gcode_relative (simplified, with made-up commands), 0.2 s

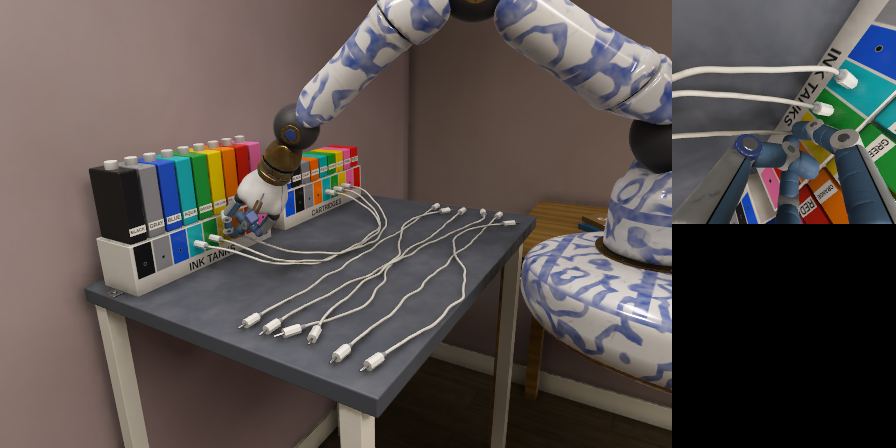R 699 209 53, 57 2 -82, 82 3 57, 21, tips 0 24 111, 8 14 146, -9 14 146. Base. Camera 36 803 352, 57 -76 -31, -81 -59 -4

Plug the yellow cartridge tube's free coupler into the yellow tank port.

G91 G1 X0.0 Y0.0 Z0.0 A0.0 B0.0 C0.0 S24.5
M100 (thumb) 0.0 -3.5 4.1
M100 (index) 2.9 0.6 -1.3
M100 (middle) -2.9 1.5 -1.3
M100 (base) -0.3 0.0 0.0
